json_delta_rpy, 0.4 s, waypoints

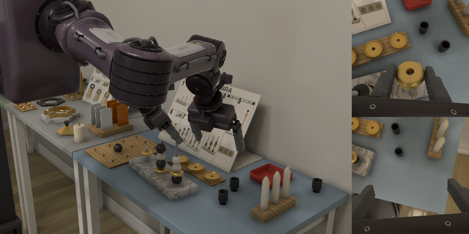R 391 -345 270, 41 13 -90, 29 -96 0, 110. L 442 -114 195, 55 -27 -79, -44 -90 0, 43. Base. Camera -353 -1063 709, 60 72 -34, 77 -64 0

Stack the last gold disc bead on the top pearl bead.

{"right": {"position": {"x": 0.0, "y": 0.1, "z": -0.1}}, "left": {"position": {"x": 0.0, "y": 0.0, "z": -48.0}, "rotation": {"roll": 0.5, "pitch": 0.6, "yaw": 0.1}, "grip": 0.33}, "base": {"forward": 0.1, "left": 0.0, "turn_left": 0.0}}
